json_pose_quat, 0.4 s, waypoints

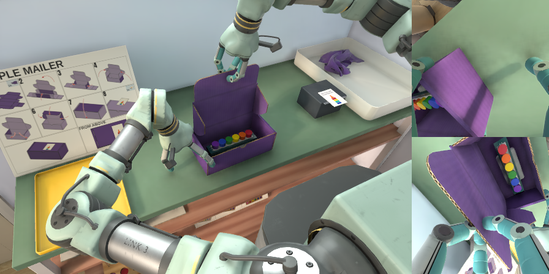R 565 17 255, 24 10 -97, -52 86 -4, 0, tips 0 -6 146, 9 6 146, -6 3 146. L 503 160 50, 0 -38 -93, 0 93 -38, 133, tips 0 74 147, 65 -37 146, -65 -37 146. Base. Camera 22 337 665, 62 -29 -73, -42 -91 0
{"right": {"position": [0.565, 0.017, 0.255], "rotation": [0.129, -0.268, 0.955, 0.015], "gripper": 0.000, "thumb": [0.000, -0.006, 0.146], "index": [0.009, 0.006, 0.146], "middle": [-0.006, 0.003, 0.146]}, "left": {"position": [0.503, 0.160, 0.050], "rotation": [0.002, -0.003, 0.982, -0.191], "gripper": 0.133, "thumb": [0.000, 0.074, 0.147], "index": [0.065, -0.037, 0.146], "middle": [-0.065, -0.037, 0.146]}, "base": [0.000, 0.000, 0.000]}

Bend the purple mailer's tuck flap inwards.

{"right": {"position": [0.562, 0.016, 0.255], "rotation": [0.175, -0.268, 0.947, 0.003], "gripper": 0.011, "thumb": [0.000, 0.011, 0.136], "index": [-0.011, -0.007, 0.132], "middle": [0.014, -0.008, 0.131]}, "left": {"rotation": [0.001, -0.002, 0.981, -0.192], "gripper": 0.118, "index": [0.046, -0.035, 0.150], "middle": [-0.043, -0.036, 0.150]}}
